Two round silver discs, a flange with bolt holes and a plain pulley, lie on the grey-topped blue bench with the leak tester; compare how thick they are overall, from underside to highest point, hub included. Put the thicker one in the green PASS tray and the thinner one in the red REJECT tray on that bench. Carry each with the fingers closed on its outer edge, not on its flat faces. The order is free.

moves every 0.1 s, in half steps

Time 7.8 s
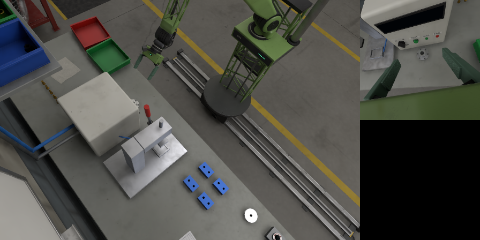C564 R475785452451567444428505569104e547636504

hold
R504506489501498502500
R509518472500496504500
R513530452498494505500
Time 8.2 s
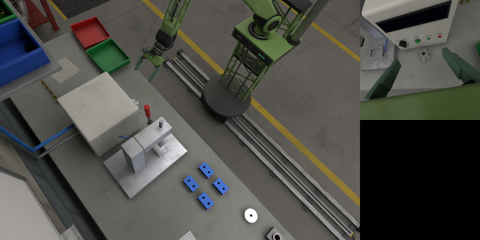C564 R476787448451566443426504567104e546637502

R517538437498492505500
R520540429497490508500
R523542426495490509500
R520538429494490507500
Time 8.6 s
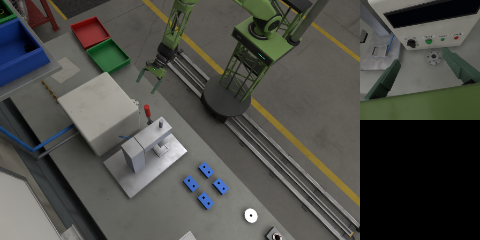C564 R480796433452562438422501562104e544646490

R518534439494492507500
R514526449494494507500
R512522459494494505500
R508514474495496504500
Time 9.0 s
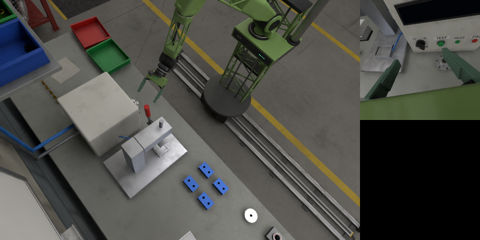C564 R483801423452557433419500558104e542653481

hold
hold
R500498500
hold
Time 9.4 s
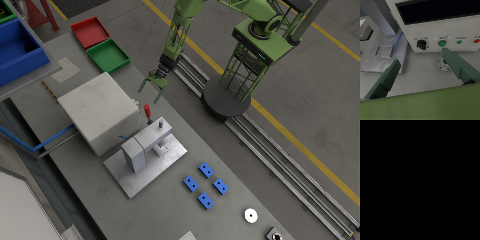C564 R483802423452557433419500558104e541655480

B500503504
B500512515
B500525529
B501538544
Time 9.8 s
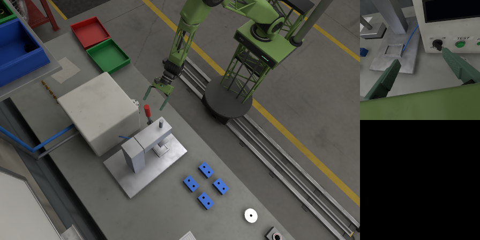C564 R496802406456557430415500553104e548655471

B502549556
B504556564
B507561570
B511562573
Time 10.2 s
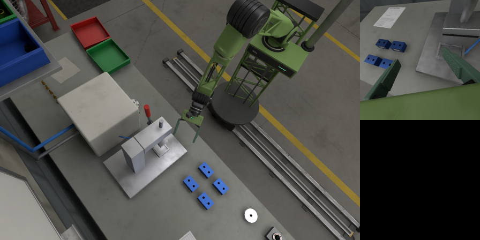C564 R537802362468557424408500539104e581655431

B514561572
B516556567
B517549560
B516539550
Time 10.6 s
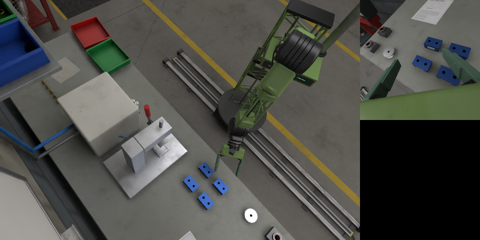C564 R597802310485557419402500518104e621655391

B513529538
B508517524
B504506509
hold
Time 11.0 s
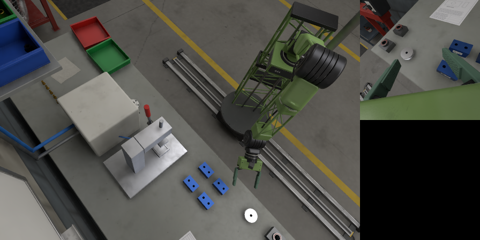C564 R614802298490557418401500512104e638655377

hold
hold
hold
hold
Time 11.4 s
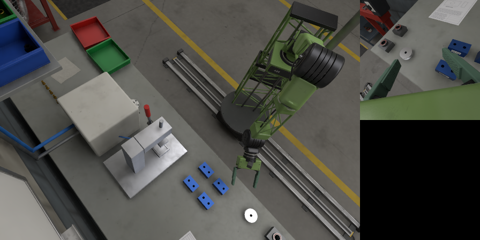C564 R614802299490557418401500512104e637655378

hold
R514514483500500500481
R528530465500498500500
R544544447
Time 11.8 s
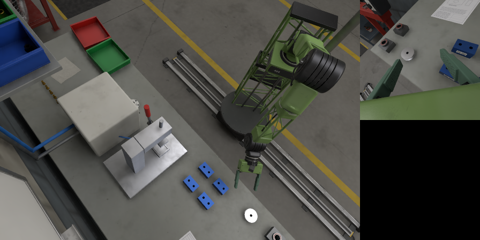C564 R618806294491557418401500511087e639658374

R549548440500498500500
R555552433
R555556433500498500500
R546552437
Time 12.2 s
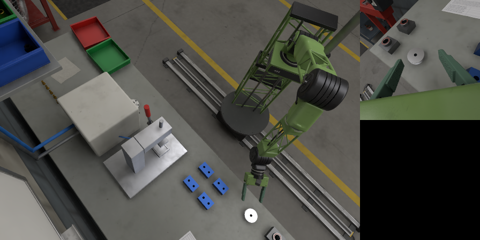C564 R629817280492557418400500510085e647669362

R535548446
R524540456
R518532467
R508518483
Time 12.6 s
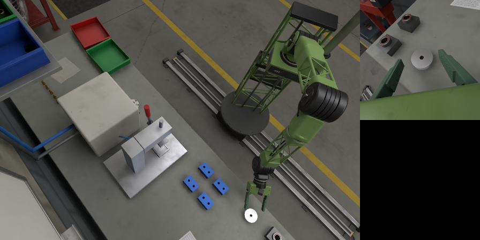C564 R633825271492557418400500510085e651678355

R502506495
hold
R500500500500498500500
hold
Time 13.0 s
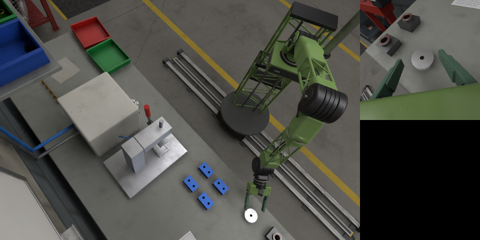C564 R633825271493557418400500509085e651679354

hold
R500498500
hold
hold
R499498503
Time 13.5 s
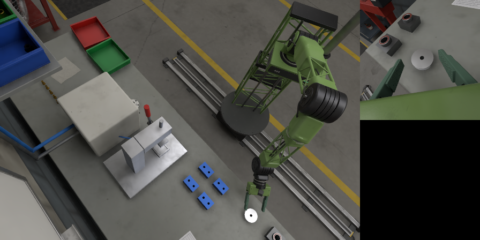C564 R633825271493557418400500509085e651679355

hold
R500500500
hold
hold
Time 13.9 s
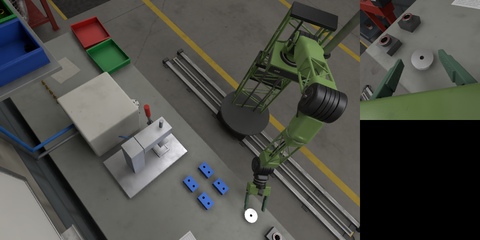C564 R633825271493557418400500509085e651679355

R498522486
R496546469
R498558463
R498548468
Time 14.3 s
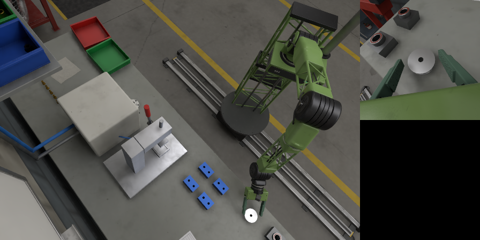C564 R633834265493557418400500509085e651687351

R499532478
R499524483
R500512491
hold
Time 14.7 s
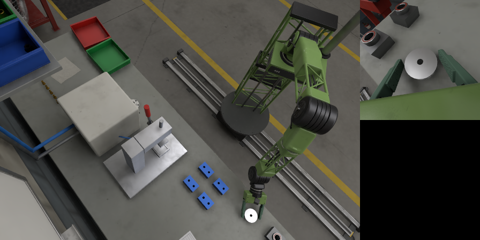C564 R632838262493557418400500509085e651693348

hold
hold
R500500500500500500460
R500500500500500500460
R500500500500500500460
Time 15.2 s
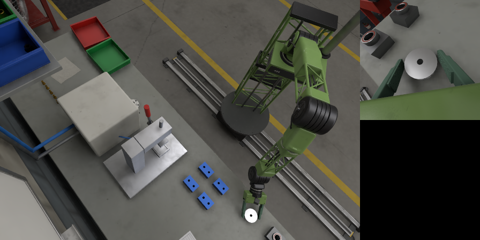C564 R632838262493557418400500509074e651693348

R500500500500500500460
R500500500500500500490
R500500500500500500490
R498490510500500500490
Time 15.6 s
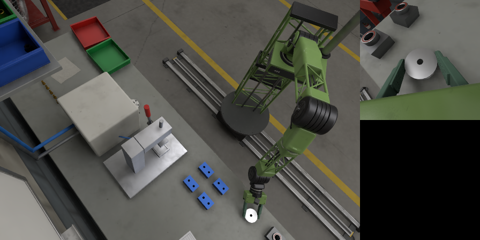C564 R632838262493557418400500509069e651693348

R493474528500498500500
R487454548500494500500
R479442565500490500500
R475436574500490500500
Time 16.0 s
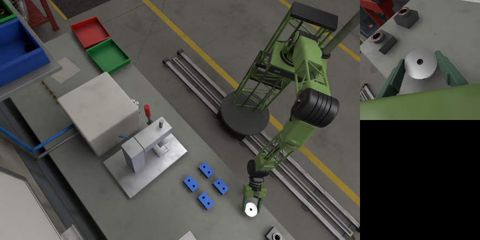C564 R630830271496557418400500505069e647684354

R474434578499492498500
R477438574499494498500
R480442567
R481450555500500500500
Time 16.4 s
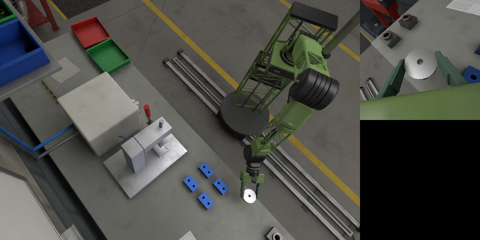C564 R625817287499556417400500501069e640670365

R485460544500502500500
R489474529
R497488512
hold
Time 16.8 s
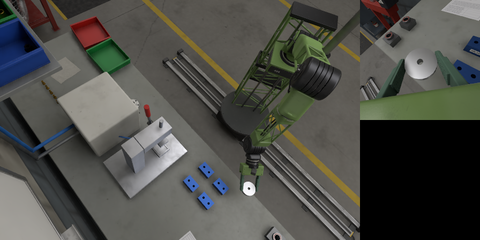C564 R623811293499556417400500502069e638663370

hold
hold
B499499498
B497495491
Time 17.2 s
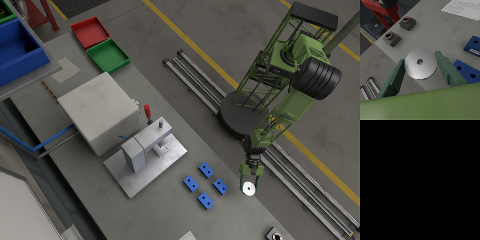C564 R623811294498557418400500502069e638663370

B494490481
B491484470
R499498503 B489479460
B487474452
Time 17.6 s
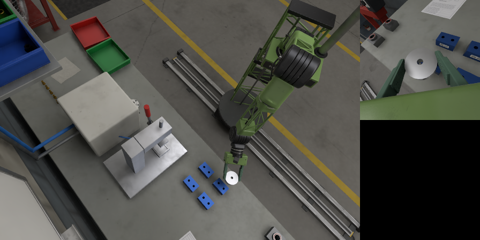C564 R596811310490557418401500512069e623663383

B486469444
B486463436
B485458430
B486454425
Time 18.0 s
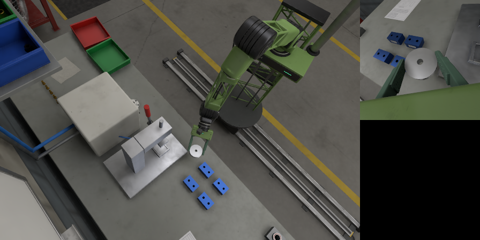C564 R547812350475557421405500531069e589664414

B488450422
B491448419
B494447418
B496447417
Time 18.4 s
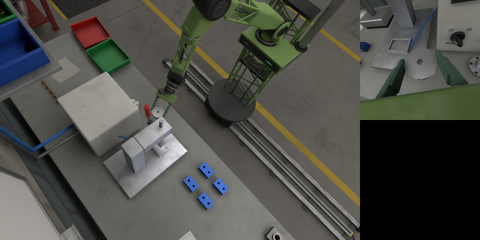C564 R493811409457556430415500552069e549663461

B500447419
B504449422
B506453426
B507458431
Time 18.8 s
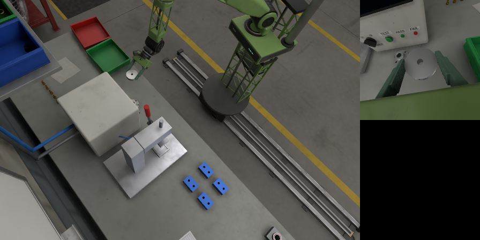C564 R452811473442556441429501570069e519664512

B509462437
B510467445
B509473453
B508479462
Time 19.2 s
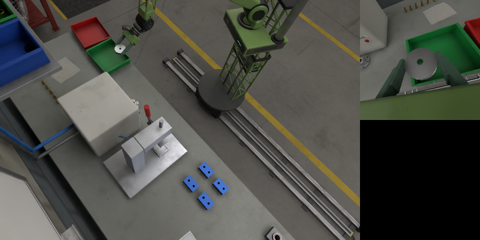C564 R431811519434556451441501581069e503664550

B507485472
B504491482
B501496492
hold
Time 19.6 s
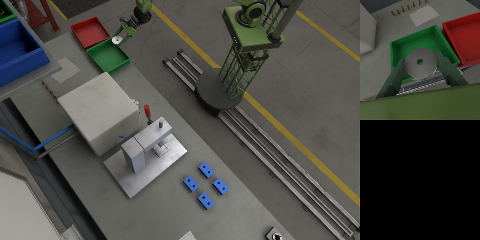C564 R427811532431556454445500583069e498664564

hold
hold
hold
hold
hold
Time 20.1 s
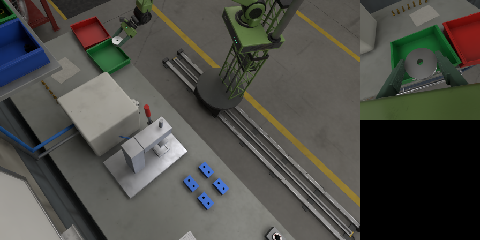C564 R427811532431556454445500583069e499663563

R477500513500502500500
R448500526500506500500
R424502540500506500500
R412502548500506500500
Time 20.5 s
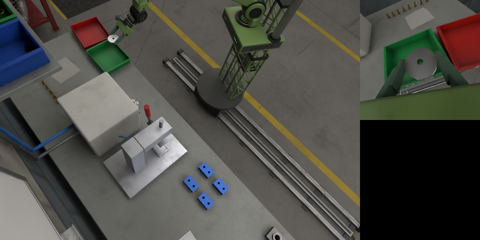C564 R420812535430557456447500585069e497666567

R405502551500508500500
R403504552501508502500
R401502553501508502500
R402502554500508500500
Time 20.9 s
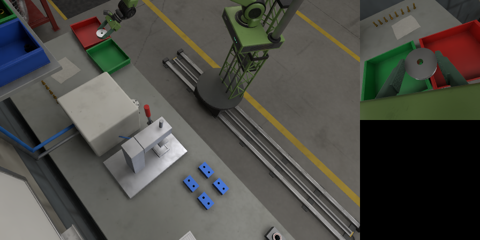C564 R397812548428557460451500587069e493673574

R402504554500508500500
R404504554501508502500
R412508548501506502500
R424512540500506500500
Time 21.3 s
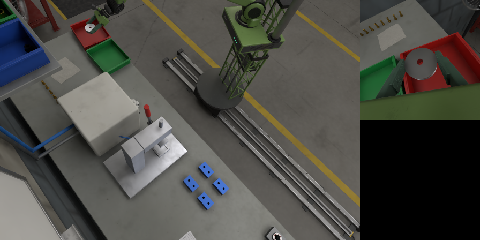C564 R377814559426557463456500590069e488682580

R439518530
R456518518499504503500
R477512508
R493504503500502500500
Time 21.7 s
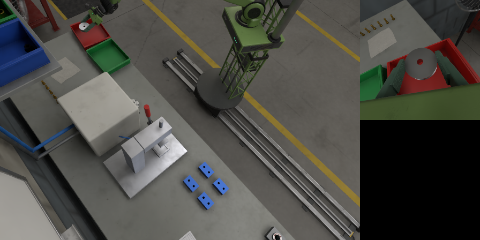C564 R367817564425556465458500591069e485690583

R500498500
hold
R499504498
R497524497
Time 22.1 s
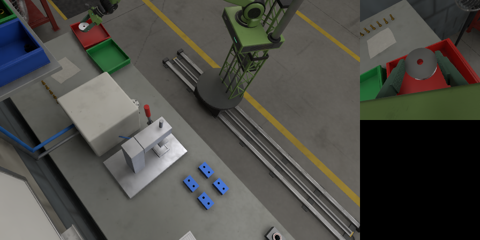C564 R367817564425557466458500591069e485690582

R492550493
R489568490
R489566490
R492554493
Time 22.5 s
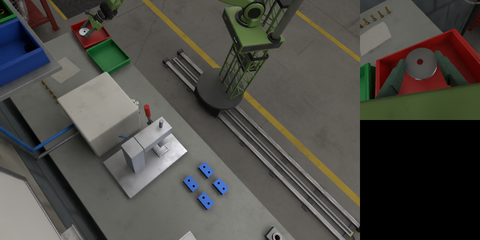C564 R365830562425557465458500591069e481701581

R493542494
R496528495
R497518497
R499510498
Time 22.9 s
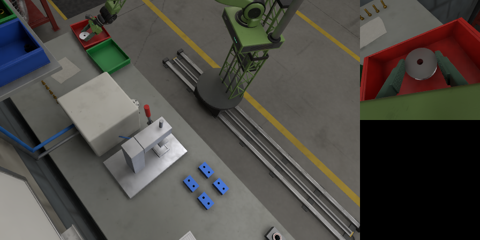C564 R363837561425557466458500591069e479708581

hold
hold
R500500500500500500523
hold
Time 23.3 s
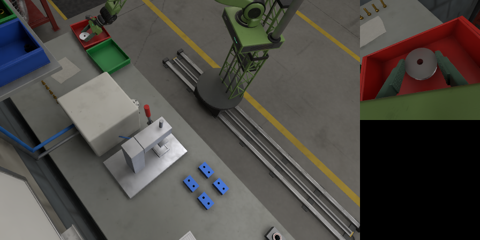C564 R363837561425557466458500591072e479708581

hold
hold
hold
hold
R503488497
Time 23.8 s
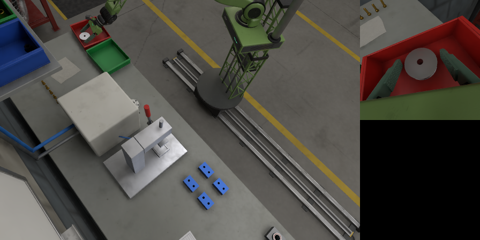C564 R363837561425557466458500591093e479708581

R509468491
R518446483500498500500
R529432471
R542432458500496500500
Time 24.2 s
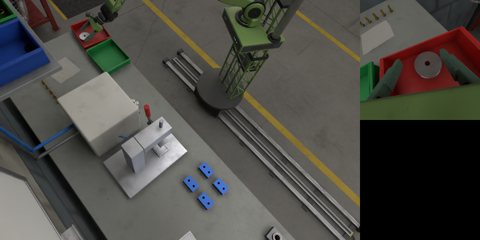C564 R367827557425557465458500591093e482698578

R556442445500496500500
R565462435500494500500
R568478429500494500500
R570488428500494500500
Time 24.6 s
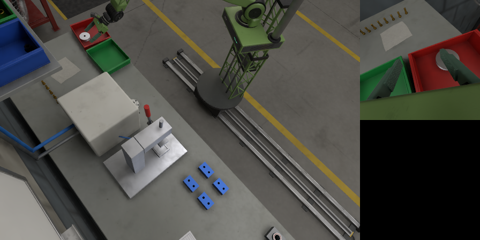C564 R378818546426556463455500589093e487684570

R570494428501492497500
R566498432501492497500
R558502440500494500500
R548502451500496500500
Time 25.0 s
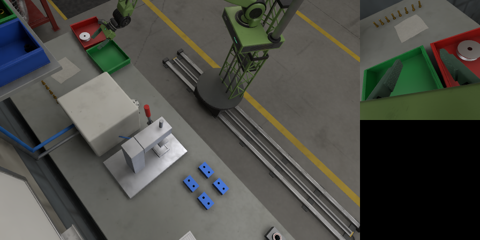C564 R394817530428557459450500587093e491678561

R539502460500496500500
R526502475500496500500
R512502488
hold
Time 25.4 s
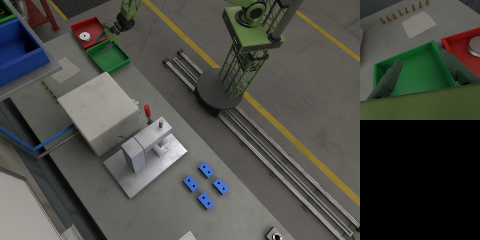C564 R399818524429557458448499586093e492677556

R500500500
hold
hold
hold
R499502498
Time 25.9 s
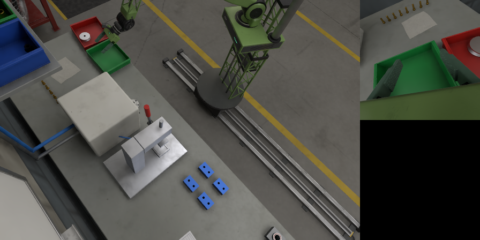C564 R399818524429557458448500586093e492677556

hold
hold
hold
B500501501
B497507511
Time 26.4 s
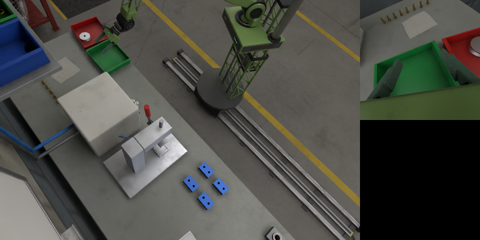C564 R399818523429557458448500586093e492677556

B492516528
R502498495500500500500 B488524543
B488526547
B491522538
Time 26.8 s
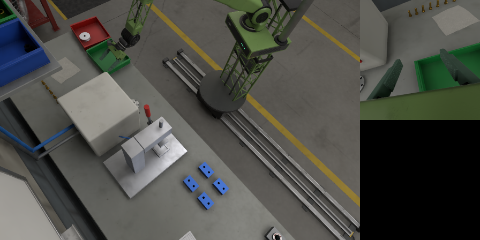C564 R415818483435557449438500579093e502677531

B496511520
hold
hold
hold
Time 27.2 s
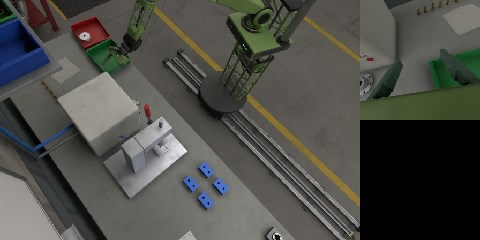C564 R417818478436557448437500578093e505677523

hold
hold
hold
R521502484500496500500
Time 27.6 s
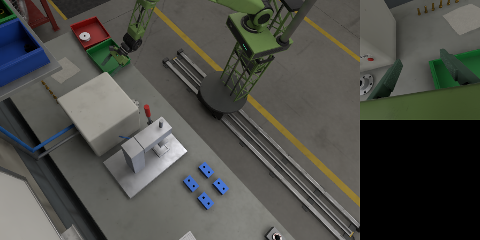C564 R418818477436557448437500577093e505677523

R542504467500494500500
R562506449500492500500
R572506442500492500500
R581508436500492500500
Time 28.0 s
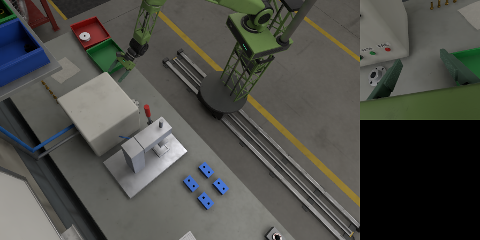C564 R429819468439557445433500574093e508675516

R582508434500492500500
R583508431500492500500
R583508431500492500500
R582508434499494498500
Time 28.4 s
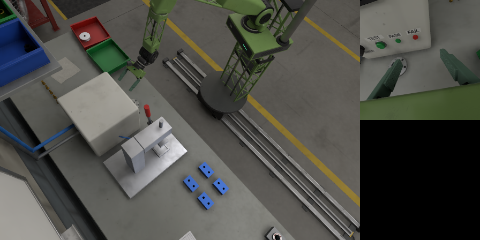C564 R449821451442557441428500570093e514674503

R577510433501494497500
R568512438502494499500
R557516443500494500500
R540518453500494500500
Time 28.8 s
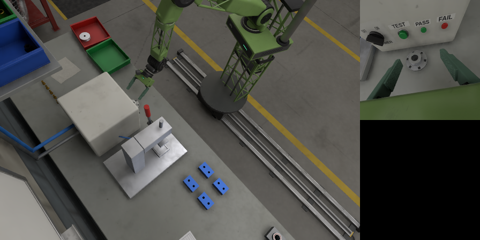C564 R462824439445557439426500567093e519674491

R525518464
R513512481
hold
R500500500
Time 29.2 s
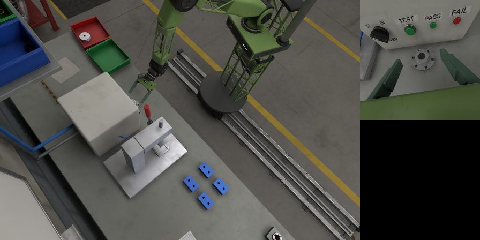C564 R465826435446557439425500566093e521676486

hold
R498504496
R490524487
R481544478
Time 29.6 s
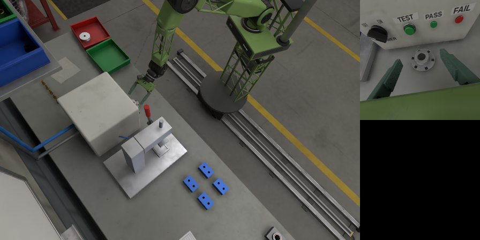C564 R463829433446558439425500566093e520678485

R477552473
R478546477
R483534483
R490524489
